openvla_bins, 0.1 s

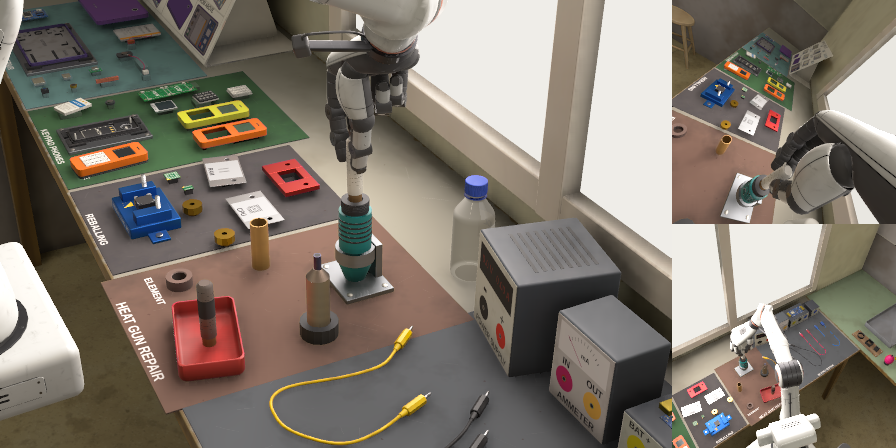R 25 -95 1389, 1 86 52, -23 -50 83, 10, tips 21 48 177, 34 80 178, 9 79 178, -14 62 79, -32 60 72. Camera 844, -1 -85 -52

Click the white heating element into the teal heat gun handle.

128 131 129 128 128 128 0 128 128 128 128 128 128 128 128 128 128 128 128 128 128 128
